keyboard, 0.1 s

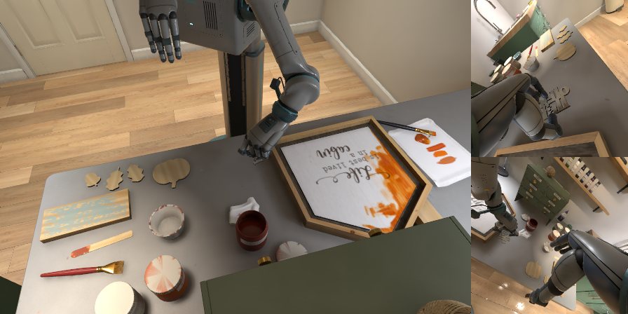R -159 343 632, 0 100 0, 18 0 -98, 93, tips 15 -10 122, 21 103 119, 4 105 123, -13 105 119, -28 101 98. L 37 607 507, 0 100 2, 85 0 52, 16, tips 16 -22 105, 17 -73 105, 7 -32 74, -8 -29 67, -17 -31 59. Camera 673, -3 77 63, 100 4 0

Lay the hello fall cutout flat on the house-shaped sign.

L> d20 s2 q5 x15
